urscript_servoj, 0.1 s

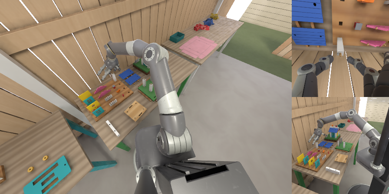R joints 2 59 46 67 -54 57 -98, 775 320 155, 26 25 -93, -58 81 6, 41, tips 0 -33 176, 30 125 157, 0 31 178, -30 125 157. Torso joints 797. Base. Camera 8 143 813, 53 -11 -84, -20 -98 0
servoj([0.0419, 1.0230, 0.7971, 1.1717, -0.9507, 0.9883, -1.7185])
rq_move(187)
set_thumb([0.000, -0.033, 0.176])
set_index([0.030, 0.125, 0.157])
set_middle([0.000, 0.031, 0.178])
set_ring([-0.030, 0.125, 0.157])
set_torso([0.797])
set_base([0.000, 0.000, 0.0000])

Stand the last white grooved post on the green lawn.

servoj([0.0409, 1.0289, 0.7931, 1.1777, -0.9515, 0.9745, -1.7091])
rq_move(186)
set_base([0.000, 0.000, 0.0001])
